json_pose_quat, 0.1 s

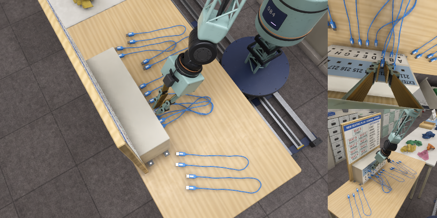R 875 152 160, 48 0 -88, 0 100 1, 15. Camera 1017 463 1093, -15 -30 -94, -86 51 -2
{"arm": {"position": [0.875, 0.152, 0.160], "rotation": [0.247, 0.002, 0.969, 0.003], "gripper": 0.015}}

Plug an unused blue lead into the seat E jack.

{"arm": {"position": [0.876, 0.152, 0.160], "gripper": 0.026}}
